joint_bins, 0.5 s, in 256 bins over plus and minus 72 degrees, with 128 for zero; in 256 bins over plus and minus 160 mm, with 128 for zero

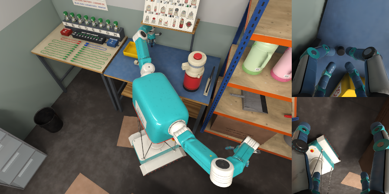R joints 20 124 -26 119 -66 66 2, 334 -507 829, 0 -2 -100, -96 -30 0, 126, tips 0 -72 124, 72 0 123, 0 73 123, -73 0 123. L joints 88 101 -119 51 -50 73 -110, 325 769 803, 0 0 -100, 39 -92 0, 30, tips 0 22 123, 22 0 123, 0 -22 123, -21 0 123. Torso joints 275. Base. Camera -256 -611 2019, 18 54 -82, 92 -40 -6

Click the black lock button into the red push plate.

128 128 128 128 128 128 128 255 128 128 128 128 128 128 128 128 128 128 128 128 121 126 128 128 133 122 119 41 128 124 126 122 128 126 128 134 126 134 128 126 128 128 128 128
